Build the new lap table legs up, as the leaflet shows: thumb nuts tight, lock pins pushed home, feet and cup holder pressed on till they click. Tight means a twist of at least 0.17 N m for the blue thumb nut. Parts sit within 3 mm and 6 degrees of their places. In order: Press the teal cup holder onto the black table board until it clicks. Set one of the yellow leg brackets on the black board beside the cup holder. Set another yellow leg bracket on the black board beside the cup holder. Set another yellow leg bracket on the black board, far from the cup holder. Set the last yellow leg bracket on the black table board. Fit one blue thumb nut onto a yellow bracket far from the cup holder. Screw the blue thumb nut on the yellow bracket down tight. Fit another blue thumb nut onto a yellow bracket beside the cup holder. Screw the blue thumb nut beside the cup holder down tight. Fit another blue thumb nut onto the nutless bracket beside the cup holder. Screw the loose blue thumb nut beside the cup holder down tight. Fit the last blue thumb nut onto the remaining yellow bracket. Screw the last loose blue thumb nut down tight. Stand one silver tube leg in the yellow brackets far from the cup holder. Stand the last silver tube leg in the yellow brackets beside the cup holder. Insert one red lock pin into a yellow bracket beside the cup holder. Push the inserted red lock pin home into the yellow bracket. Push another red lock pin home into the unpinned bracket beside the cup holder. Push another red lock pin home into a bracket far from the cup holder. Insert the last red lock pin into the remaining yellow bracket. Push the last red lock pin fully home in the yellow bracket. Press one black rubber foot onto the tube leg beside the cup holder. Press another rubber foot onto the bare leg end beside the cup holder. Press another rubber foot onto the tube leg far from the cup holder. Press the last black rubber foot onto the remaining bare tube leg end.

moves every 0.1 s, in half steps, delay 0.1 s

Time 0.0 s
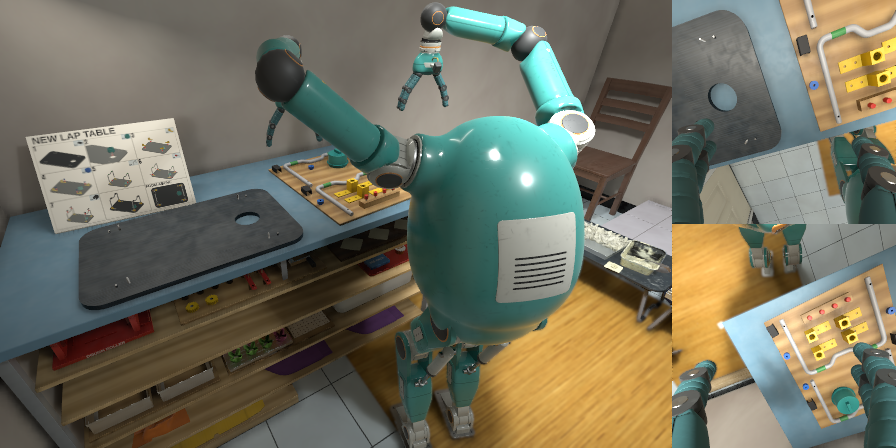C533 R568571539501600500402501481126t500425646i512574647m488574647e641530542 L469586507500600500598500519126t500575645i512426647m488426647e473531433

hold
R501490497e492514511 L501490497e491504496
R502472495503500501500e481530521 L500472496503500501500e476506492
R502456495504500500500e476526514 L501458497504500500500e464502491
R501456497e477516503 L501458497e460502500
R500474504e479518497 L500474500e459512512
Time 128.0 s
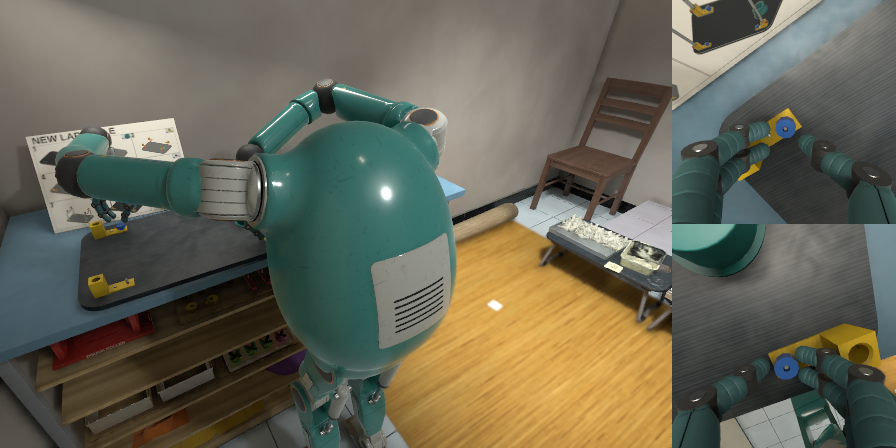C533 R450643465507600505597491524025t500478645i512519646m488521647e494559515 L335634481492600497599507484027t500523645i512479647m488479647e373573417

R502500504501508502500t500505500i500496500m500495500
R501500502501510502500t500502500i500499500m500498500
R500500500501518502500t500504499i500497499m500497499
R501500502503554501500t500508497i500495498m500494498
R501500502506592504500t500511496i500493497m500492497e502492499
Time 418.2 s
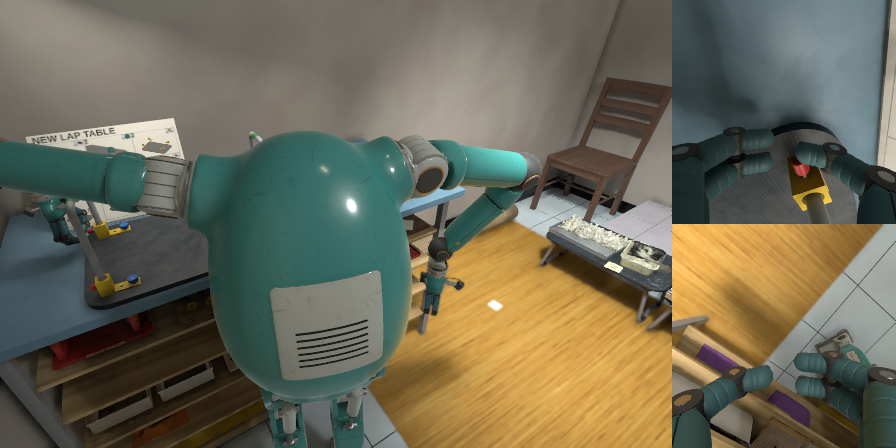C533 R575715461501600498469499405018t500482630i512517631m488517631e613592456 L315643466520597513490489599018t500519629i512483630m488483631e344560402

L515504495
L513502505
L510500506
hold
L503500501
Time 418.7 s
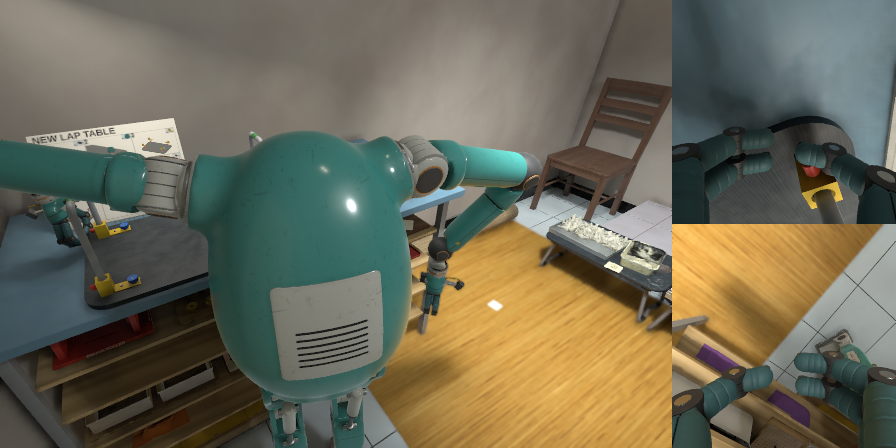C533 R575715461501600498469499405018t500482630i512517631m488517631e613592456 L317644466520597513490489599018t500518629i512483630m488483631e344559401

L498500496
L489496501t500500501
L479490512
L481490516
L491496509
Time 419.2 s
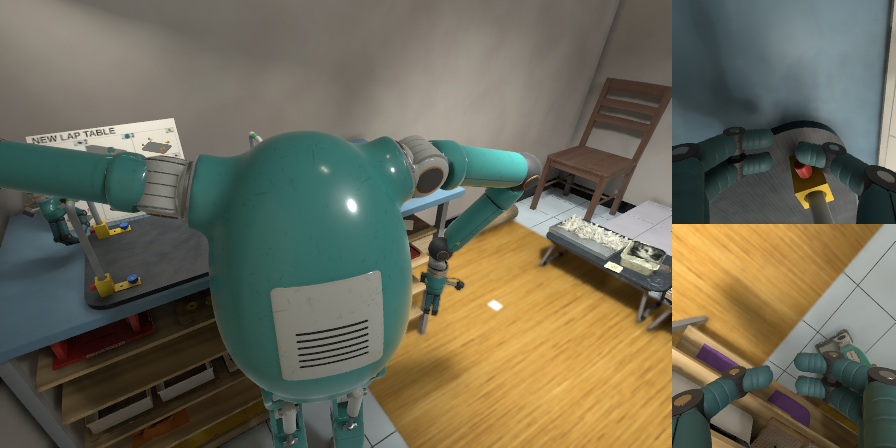C533 R575715461501600498469499405018t500482630i512517631m488517631e613592456 L314642467520597513490489599018t500518630i512483630m488483631e344561403

hold
hold
L507504492
L515510486
L516508488
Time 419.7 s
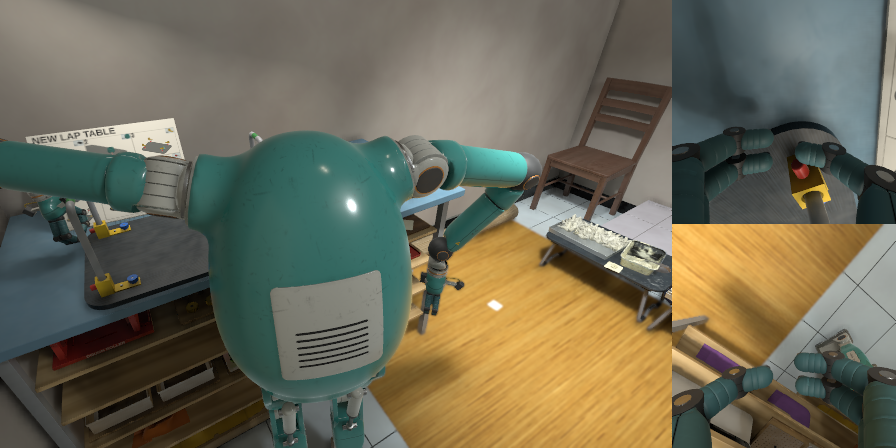C533 R575715461501600498469499405018t500482630i512517631m488517631e613592456 L315643467520597513490489599018t500518630i512483630m488483631e344560403

L514504497
L513502505
L512500505
L512500505
L509500504
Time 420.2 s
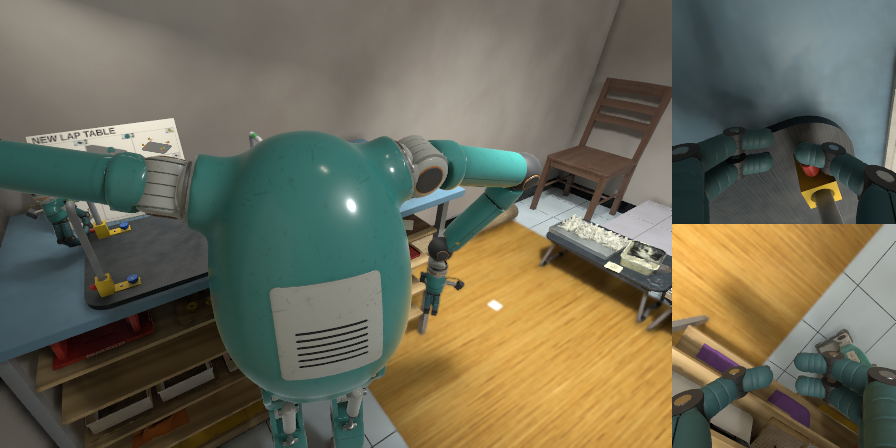C533 R575715461501600498469499405018t500482630i512517631m488517631e613592456 L318644466520597513490489599018t500518630i512483630m488483631e344559401

L499500498
L491500496t500501500
L482494504
L477490516
L485492514
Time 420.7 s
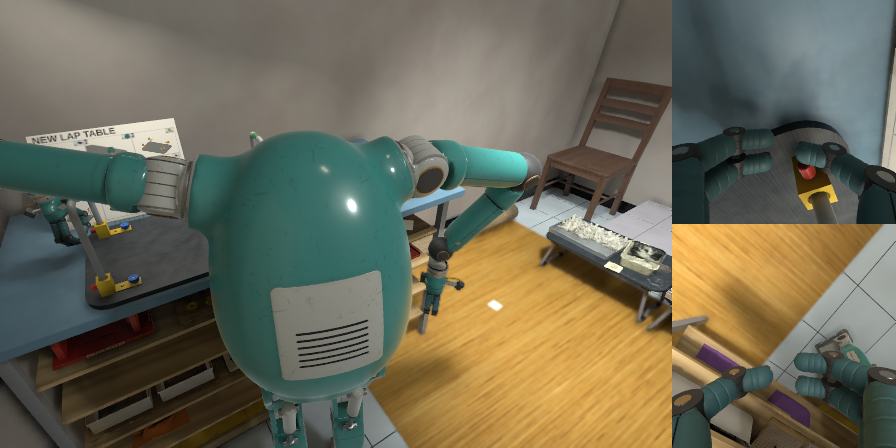C533 R575715461501600498469499405018t500482630i512517631m488517631e614592456 L315643467520597513490489599018t500519630i512483630m488483631e344561403

Le502494508
Lt500499500
hold
hold
L505502506
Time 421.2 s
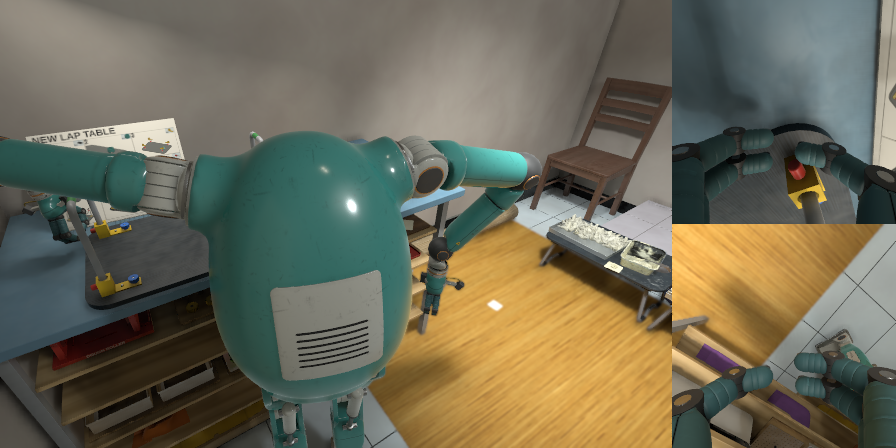C533 R575715461501600499469499405018t500482630i512517631m488517631e613592456 L314642468520597513490489599018t500518630i512483630m488483631e344560404

L512500514
L517500516
L515500513
L513500507
L510500506
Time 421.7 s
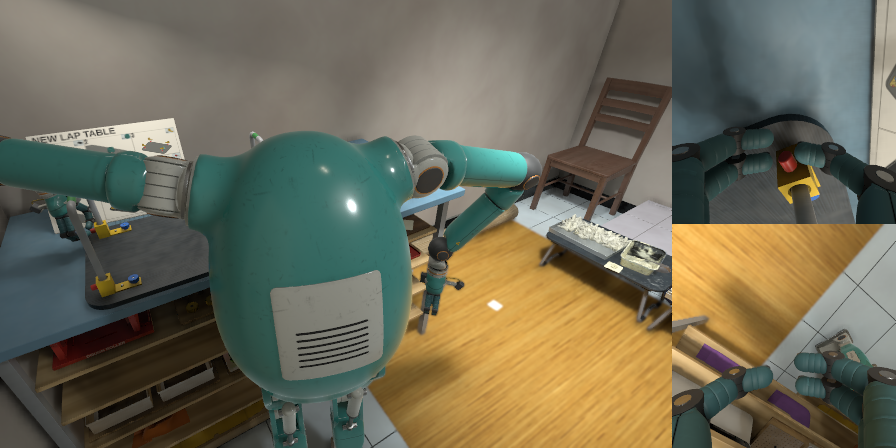C533 R575715461501600498469499405018t500482630i512517631m488517631e613592456 L318642471520597512490489599017t500518630i512483630m488483631e344560405

L506500504
L504500503
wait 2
Lt500496500i500504500m500504500
Lt500495500i500505500m500505500
Lm500505500
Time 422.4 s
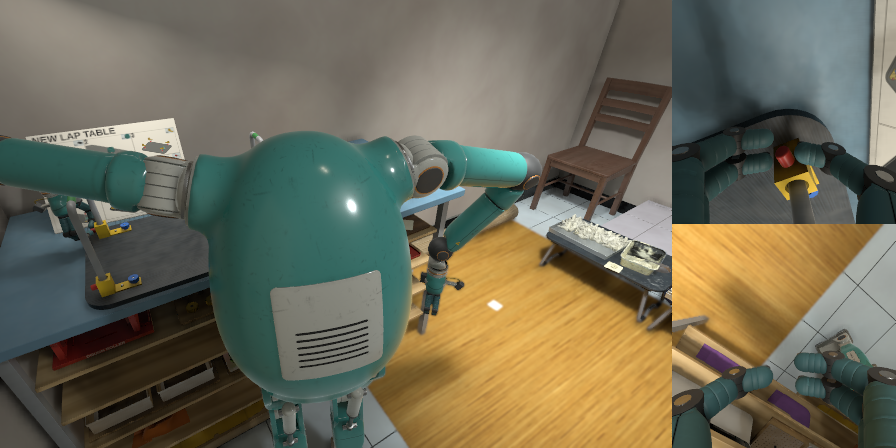C533 R575715461501600498469499405018t500482630i512517631m488517631e613592456 L319642471520597513490489599015t500516630i512485630m488484631e344560405

Lt500496500i500505500m500505500
Lt500497500i500505500m500505500
Lt500501500i500505500m500501500
Li500505500m500500499
Lt500502499i500505500
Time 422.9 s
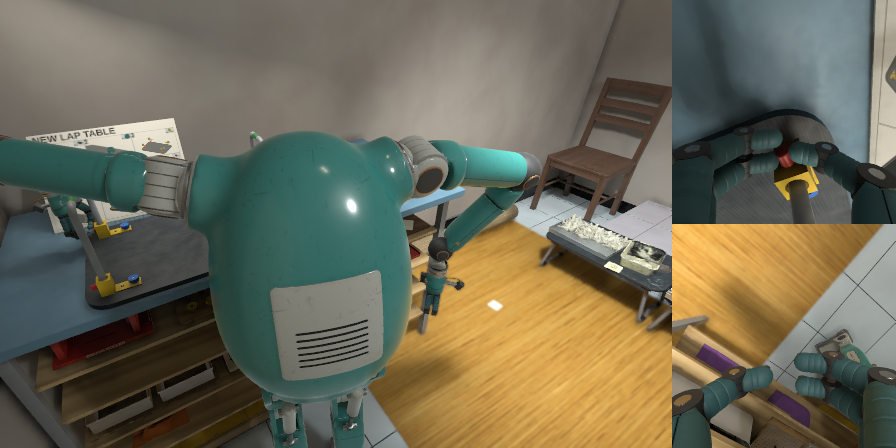C533 R575715461501600498469499405018t500482630i512517631m488517631e613592456 L318642471520597513490489599006t500513630i512492631m488489631e344560405

Lt500497498i500500499m500503498
Lt500495498i500500499m500504499
Lm500504499
hold
L499500498
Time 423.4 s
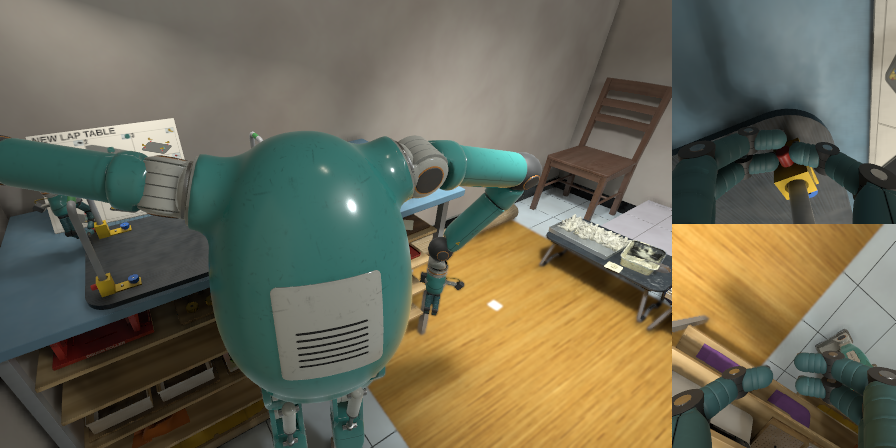C533 R575715461501600498469499405018t500482630i512517631m488517631e614592456 L319642472520597513490489599005t500513630i512494630m488488631e344560405

L496502497t500497499
Lt500498499i500499500m500504498
L498500496
hold
L497500499
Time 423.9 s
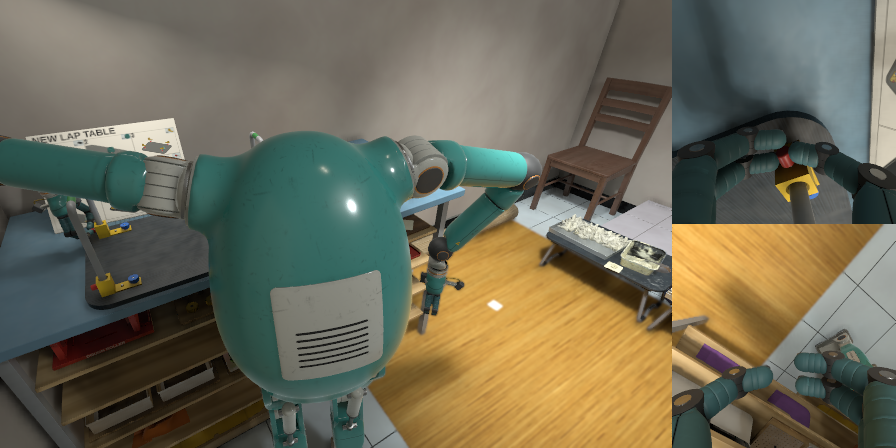C533 R575715461501600498469499405018t500482630i512517631m488517631e613592456 L318642471520597513490489599005t500513630i512493630m488489631e344560405

hold
L500500500
hold
R498496501 Lm500502499
R496474509500498500500 Lt500499500m500501500
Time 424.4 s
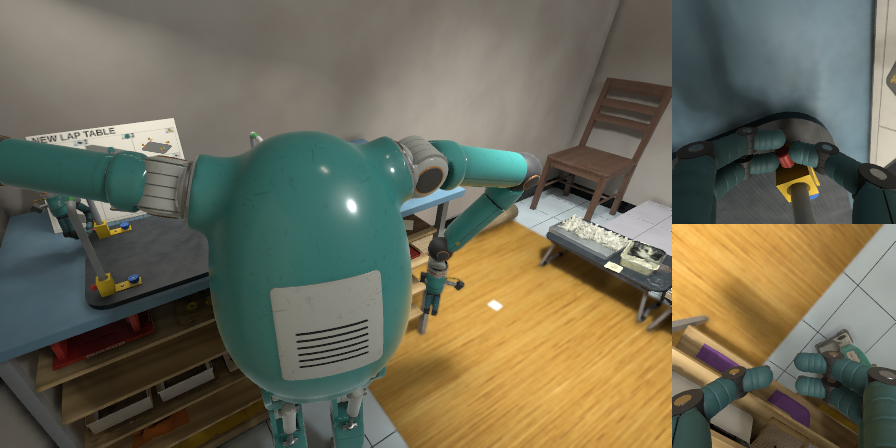C533 R575715461501600498469499405018t500482630i512517631m488517631e614591456 L318642471520597513490489599005t500513630i512493630m488489631e344560405

R490446521501496502500 Lt500501500i500499500m500499500
R486420534503492501500 Lt500503500i500498500m500498500
R479404544504488503500 Lt500504500i500496500m500496500
R476396550502486504500 Lt500505500i500494500m500495500
R476394550502484504500 Li500492501
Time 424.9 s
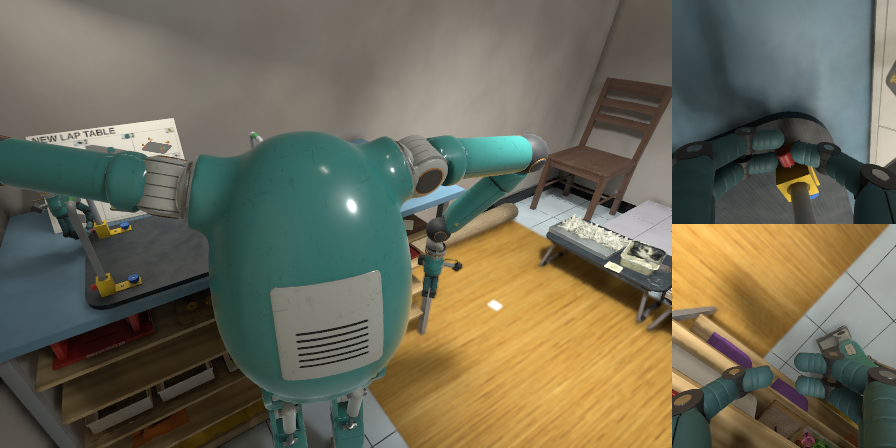C533 R572698468499600500474500403018t500482630i512517631m488517631e615578458 L318642471520597513490489599009t500515630i512491630m488487631e344560405

R474394551504484504500
R477396552504484504500
R477396552503482505500
R477396552503482505500
R475394553503480505500
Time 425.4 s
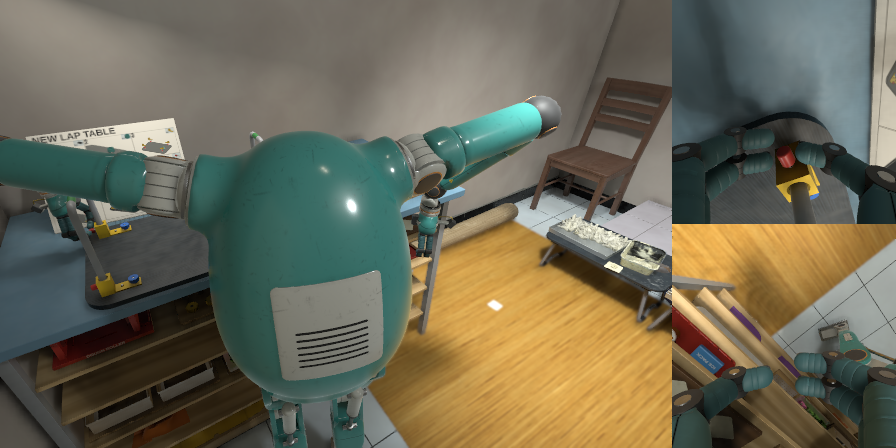C533 R565666484495600504491503400018t500482630i512517631m488517631e614553454 L318642471520597513490489599018t500519630i512484631m488483631e344560405

R474394551503480505500
R475396553504480507500
R473398554504480507500 Lt500499499
R464402558501480506500
R454410561501478506500
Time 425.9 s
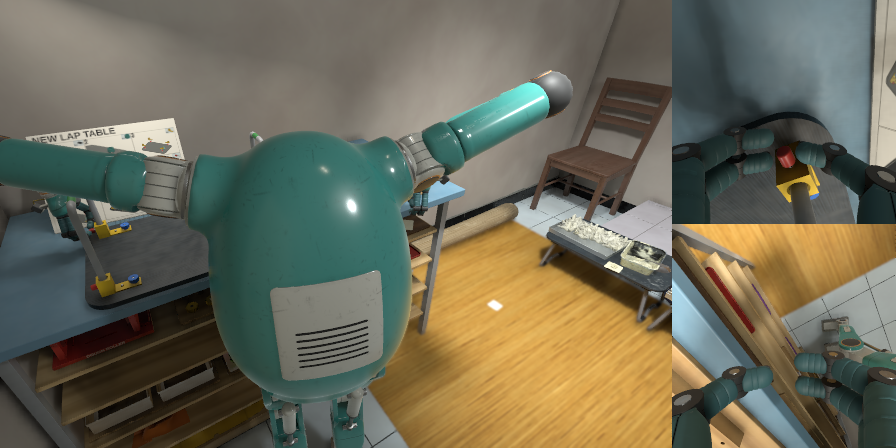C533 R558637499489599505510506401018t500482630i512517631m488517631e612544450 L318642471520597513490489599018t500518630i512483631m488483631e344560405

R441426565502478508500 L494500496
R427440570502480508500e484544575 L487500491
R415458571502480508500 L484500490
R409472572504478507500 L486502489
R403488570504478507500 L492504488
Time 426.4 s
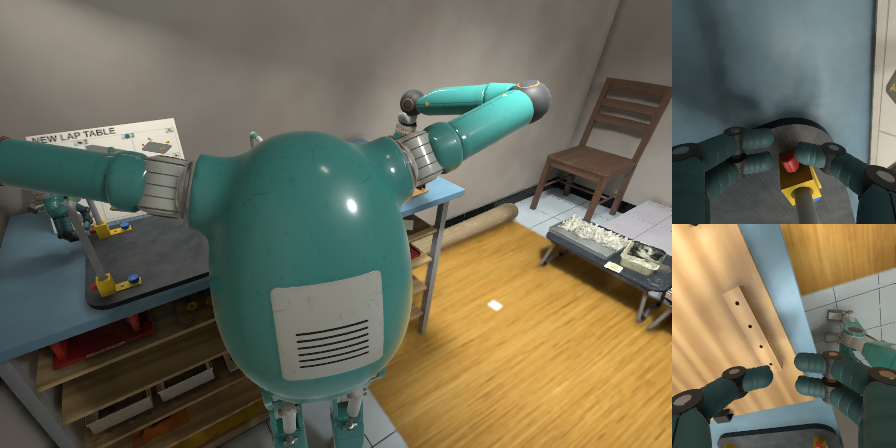C533 R538620517481598504529509405018t500482630i512517631m488517631e606556471 L315642469520597513490489599017t500518629i512483631m488483631e344560405

R401496567502480508500 L498504487
R400500563501480506500
R398504560501480506500 L501502497
R393510555502480508500
R391514550502482508500
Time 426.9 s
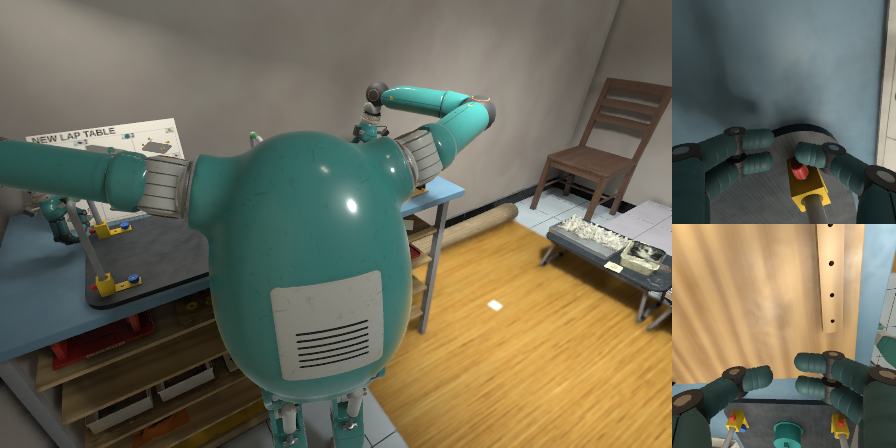C533 R510619535474597499547512413018t500482630i512517631m488517631e585569494 L315643467520597513490489599017t500518629i512483631m488483631e344560404

R391520541501482506500
R389526533501482506500
R387532525502484508500
R385538517501484506500
R387542507501484506500
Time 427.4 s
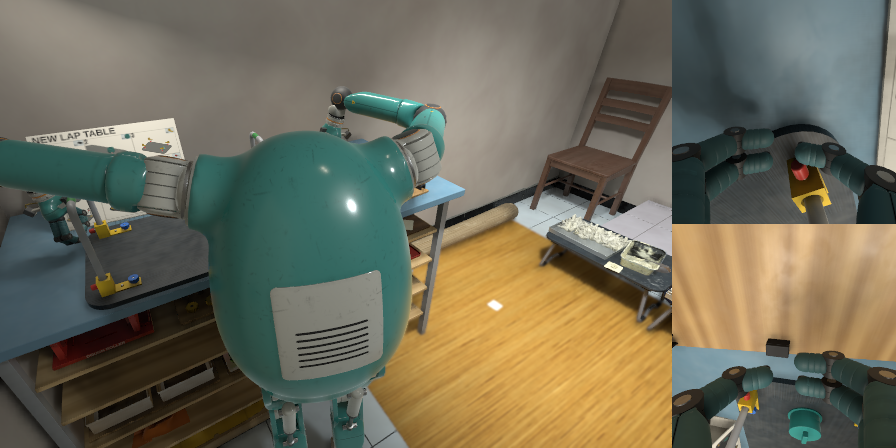C533 R479626544469595494561515422018t500482630i512517631m488517631e557577506 L315643467520597512490489599017t500518629i512483631m488483631e344560404

R387544502501486506500
R391546501501488506500
R397544500500490504500
R419536498502492504500
R442528495
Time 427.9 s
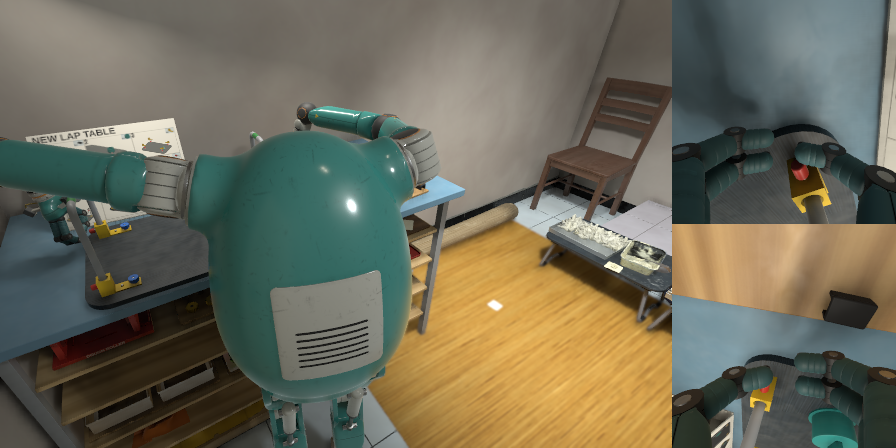C533 R450638544466593489570517430018t500482630i512517631m488517631e530583507 L315643467520597512490489599017t500518629i512483631m488483631e344560404

R471518496
R492506497500500500500
hold
hold
R497514486 L504502494
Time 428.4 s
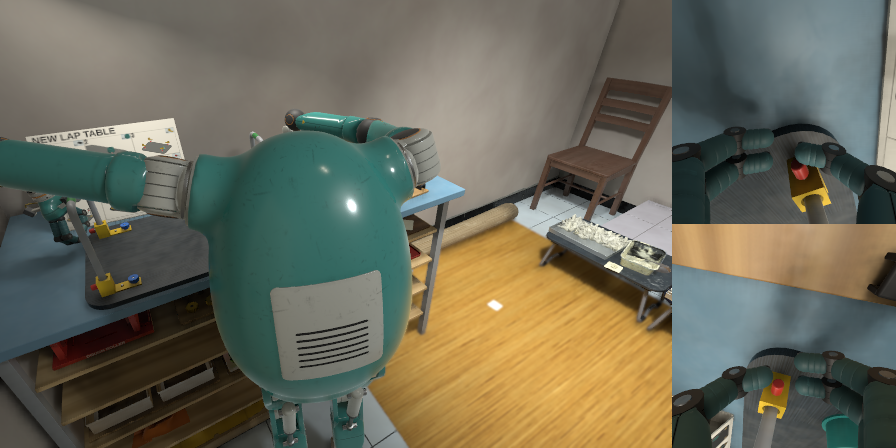C533 R444641544466593489571518431018t500482630i512517631m488517631e526584507 L315643467520597513490489599017t500518629i512483631m488483631e344560404

R494526474 L509504487
R493526472 L509504487
R492516479 L508502494
R491508487 L506502499
R489502492 L506502504
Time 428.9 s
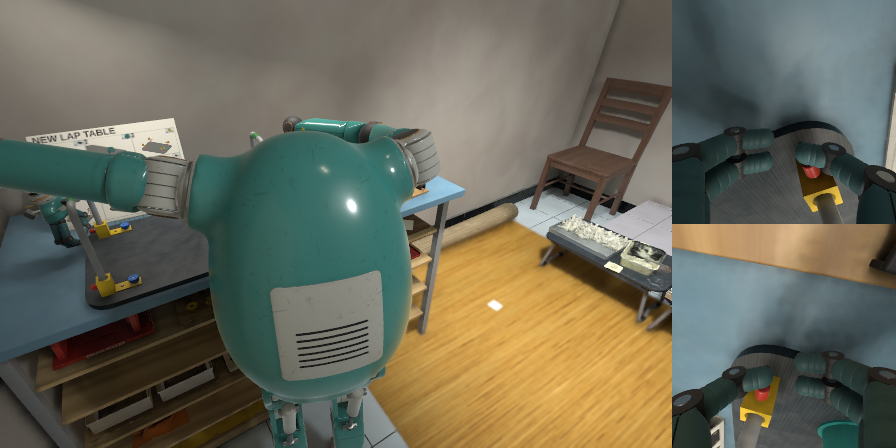C533 R443646538466593490570518431018t500482630i512517631m488517631e527587506 L317644465520597513490489599017t500518629i512483631m488483631e344559401

R490500494 L507500505
R491500496 L509498504
R491500496 L507500505
R494500496 L510500506
R492500493 L512500505t500501501
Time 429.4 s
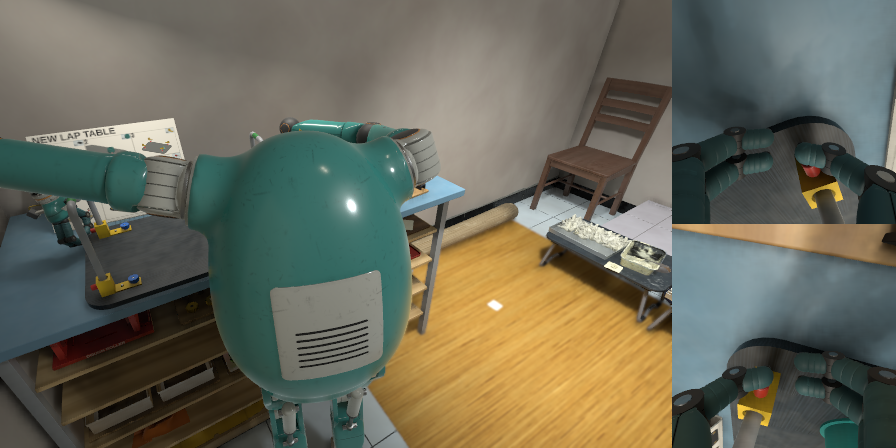C533 R440646537466593490570518431017t500483629i512517631m488517631e526587506 L318644466520597513490489599017t500517629i512483631m488483631e344558401

R489500492 L513500507
hold
Rt500498501
Rt500497501
Rt500497502 Lt500503502
Rt500496502
hold
R491498491 L514500506t500504502
R488498490t500496503 L515502508
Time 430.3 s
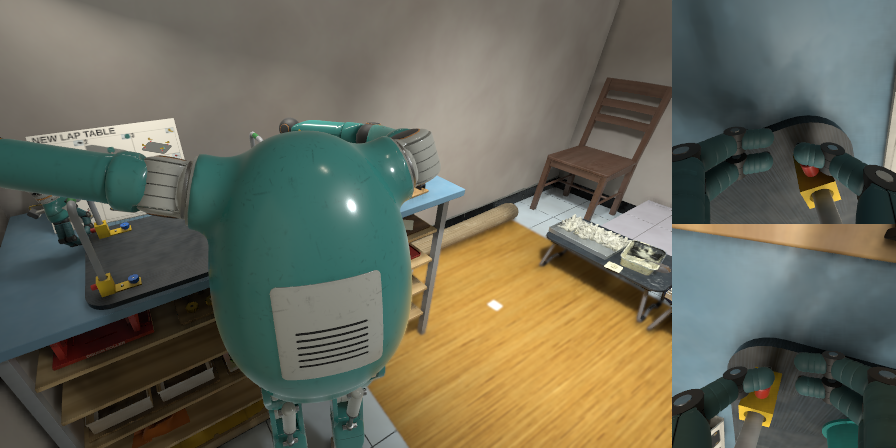C533 R440646537466593490569518430017t500483628i512517631m488517631e526587506 L318644466520597513489489599017t500517629i512483631m488483631e344558401

R486498489 L518502509
Lt500504502
R488498490t500495503 L516502510
R495498494t500495504 L510500506
R504498498t500494504 L503500501
R507498501 L496502497
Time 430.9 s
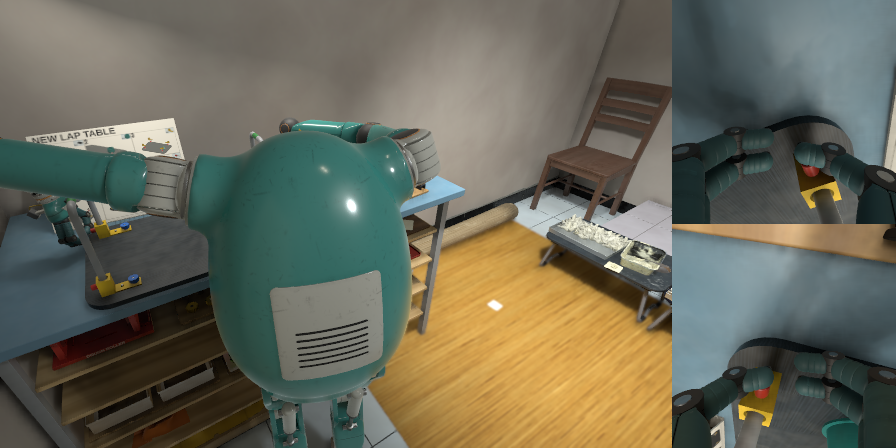C533 R441646537465593490570518431019t500481630i512517631m488517631e526587506 L318644466520597513489489599018t500518630i512483631m488483631e344559401

R508500507 L492500497t500503502
R502494517t500499500 L484494508
R495486525t500503498 L479490517t500499499
R494490519 L487492515t500497498
Rt500504498 L496498504
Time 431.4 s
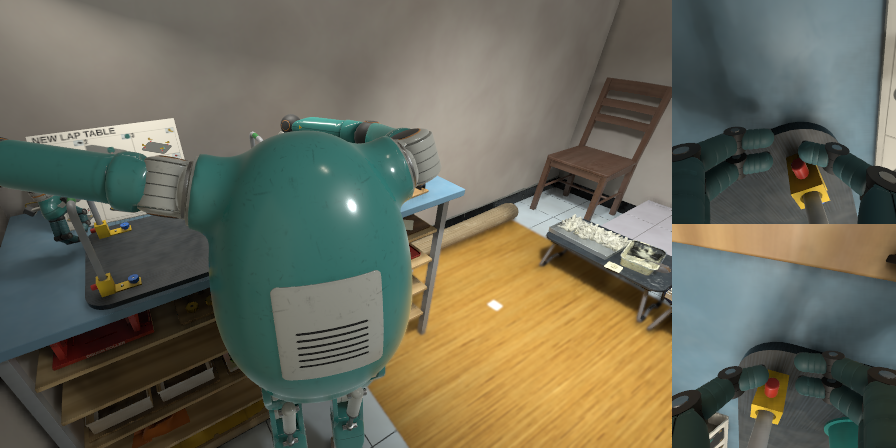C533 R441644541466593489570518431020t500480631i512517631m488517631e524586506 L315642468520597513490489599020t500520630i512483631m488483631e344560404

R500500500
hold
R500498500
R501486502
R504470503
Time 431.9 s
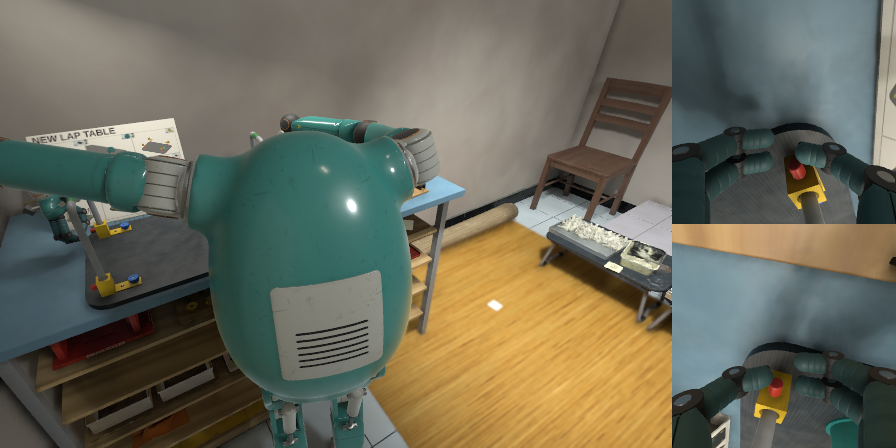C533 R441643541466593489570518431018t500482630i512517631m488517631e523585506 L314642468520597513490489599018t500518629i512483631m488483631e344560404

R503464501
R500468500
R500480500
hold
hold
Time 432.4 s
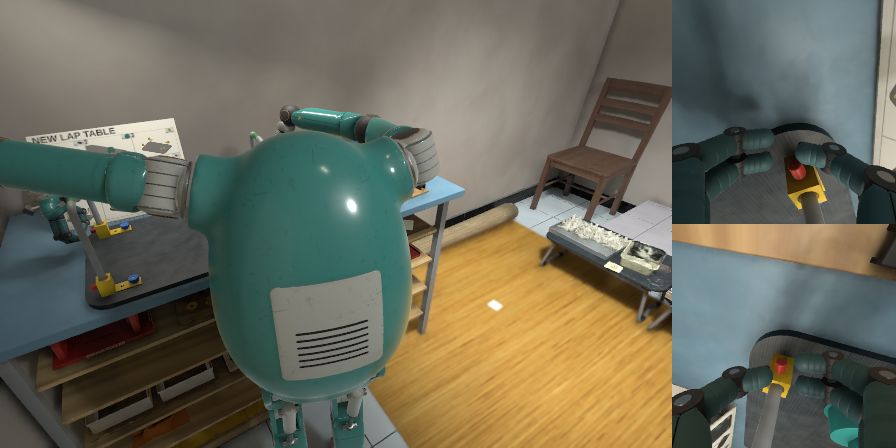C533 R441637541466593489570518431018t500482630i512517631m488517631e524582507 L314642468520597513490489599018t500518629i512483631m488483631e344560404

hold
Rt500498502i500502502m500502502
Rt500487511i500514511m500514511
Rt500468518i500535518m500535517
Rt500453515i500545515m500545514
Rt500457506i500541506m500540506
Rt500471499
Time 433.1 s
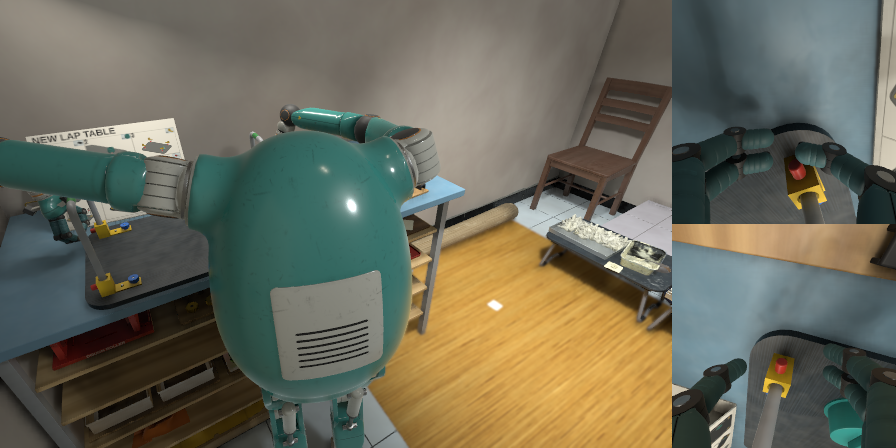C533 R441637542466593489570518431103t500439649i512559649m488559649e524582507 L314642468520597513490489599018t500518629i512483631m488483631e344560404

Rt500486497i500515498m500515498
hold
Ri500504499
R507492501502492499500t500508500i500491500m500491500 L495494498
R520476499502476495500t500512500i500488500m500488500 L487484491
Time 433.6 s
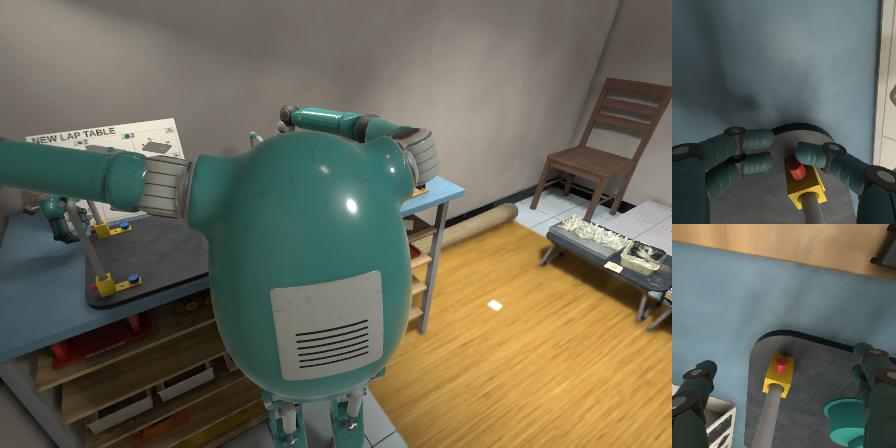C533 R442636541466594489572518433126t500427646i512572647m488572647e524581507 L314642468520597513490489599018t500518629i512483631m488483631e344560404

R533460499505458488500i500489499 L480476487
R543454501510442484500t500509499i500490499m500491499 L478474487
R551460499512430483500t500507499i500490499m500490499 L484480490
R555472497514428484500t500506500i500488500m500489500 L494492496
R557488498518428487500t500506500i500487500m500489500
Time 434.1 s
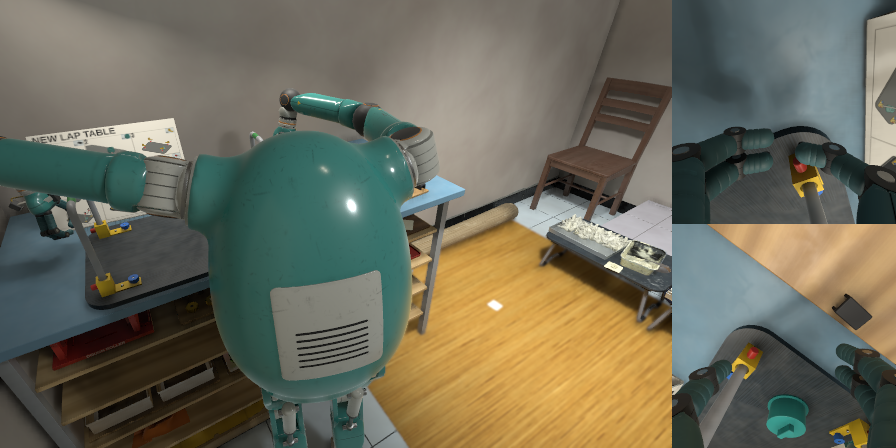C533 R454626541487598485598510483095t500442646i512554646m488554647e524572507 L310637465520597513490489599018t500518629i512483631m488483631e344559403

R560502499519428488500t500507500i500487500m500488500
R560520499520428490500t500507500i500488500m500488500
R557538498520428495500t500508500i500488500m500488500
R547546497516440496500t500508500i500488500m500488500
R532544497510462497500t500509500i500495500m500489500
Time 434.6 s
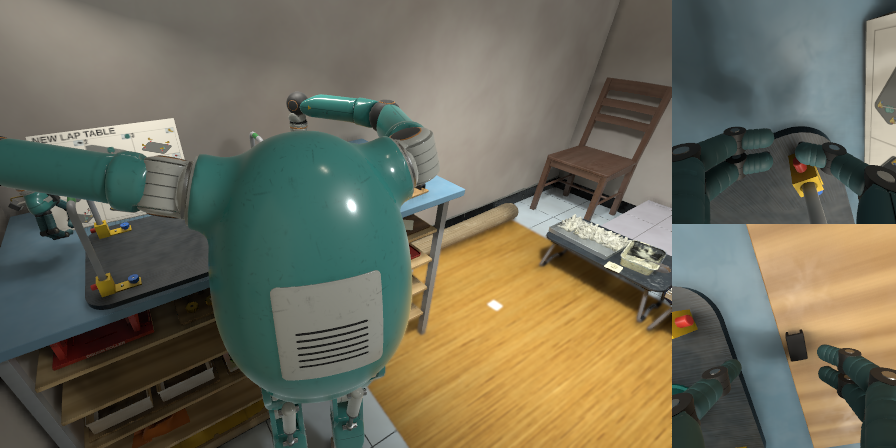C533 R470633541500600499588501547068t500452646i512536646m488538647e538573509 L310637465520597513490489599018t500518629i512483631m488483631e344559403

R515532499506480499500t500509500i500495500m500495500
R507516501t500509500i500497500m500496500
R502504499t500507500i500499500m500499500
Rt500507499i500493499m500492499
Rt500503500i500499500m500499500
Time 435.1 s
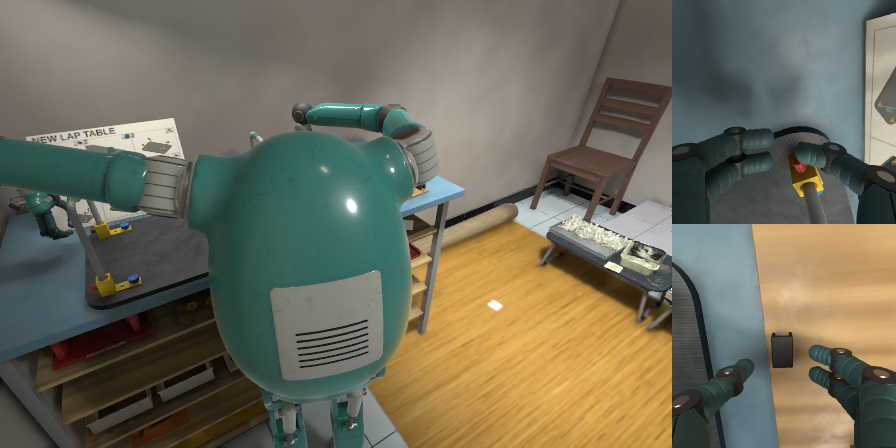C533 R472637541500600502584499555050t500464646i512531646m488531647e541575509 L310637465520597513490489599018t500518629i512483631m488483631e344559403

Rt500506499i500496499m500495499
Rt500502500i500502500m500502500
Rt500502500m500502500
Ri500502501
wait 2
R498512501500502500500t500505500i500495500m500495500
R496524502498504501500
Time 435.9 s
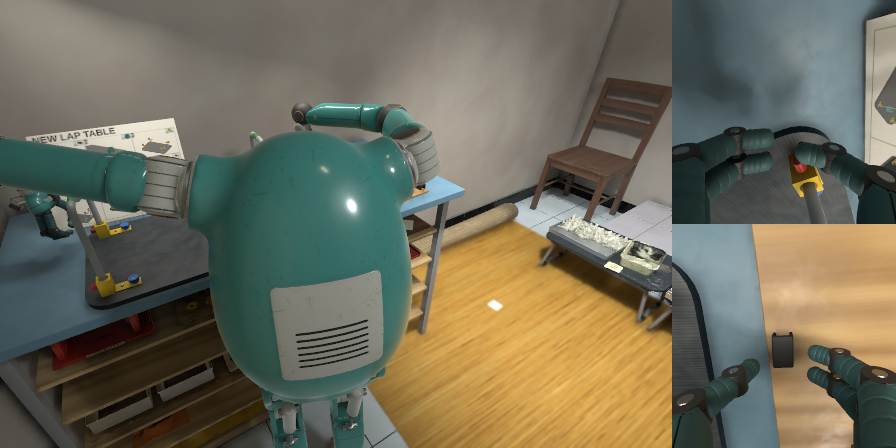C533 R472637541500600501584499554045t500468645i512531647m488530646e540576509 L310637465520597513490489599018t500518629i512483631m488483631e344559403

R498532501i500495500
R498532501500502500500t500505500i500495500m500496500
R500528500t500504500i500495500m500496500
R500520500t500504500i500495500m500496500
Rt500504500i500495500m500496500
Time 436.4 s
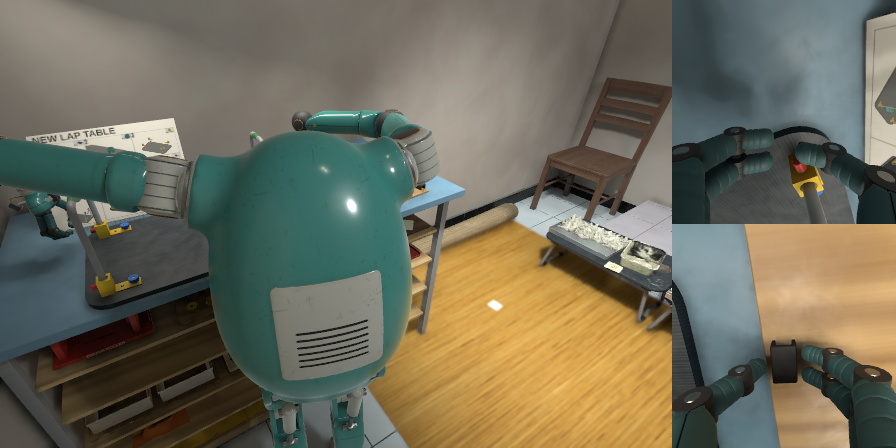C533 R472645541500600501585499552031t500476645i512523647m488523646e539580508 L310637465520597513490489599018t500518629i512483631m488483631e344559403

R500502500t500504500i500495500m500496500
Rt500504500i500495500m500496500
Rt500504500i500495500m500496500
Rt500499500i500499500m500496500
Rt500511496i500491497m500492498
Rt500523489i500482492m500484493
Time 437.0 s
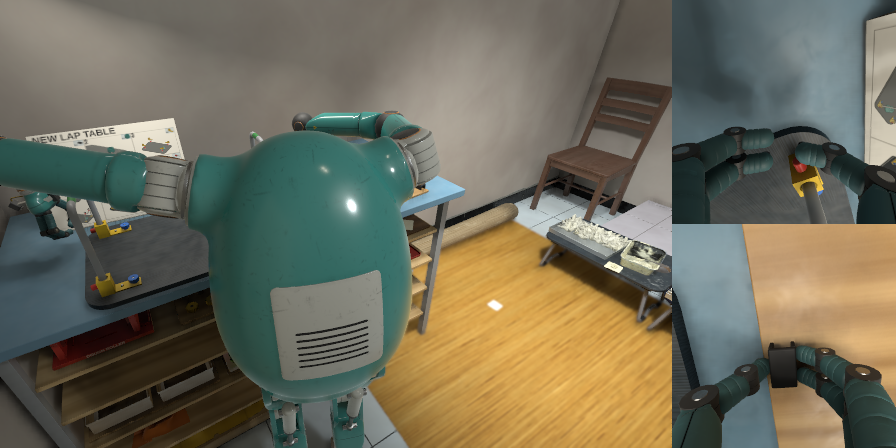C533 R472646541500600501585500552023t500479646i512518647m488518647e539580508 L310637465520597513490489599018t500518629i512483631m488483631e344559403

Rt500532482i500475488m500477489
R500496500t500530484
R500478500m500477490
R498454496i500475489
R498424487
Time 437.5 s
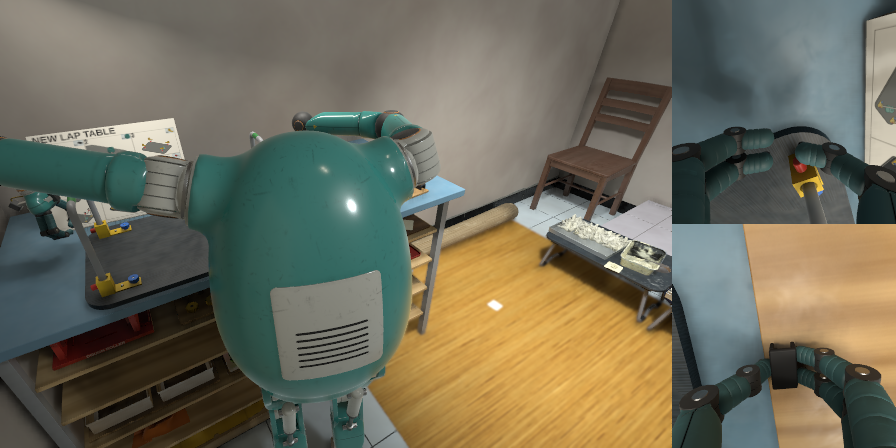C533 R472642541500600501585500552018t500482644i512517646m488517646e540577509 L310637465520597513490489599018t500518629i512483631m488483631e344559403

R498402479
R496388475
R495382471
R496380469
R495382467
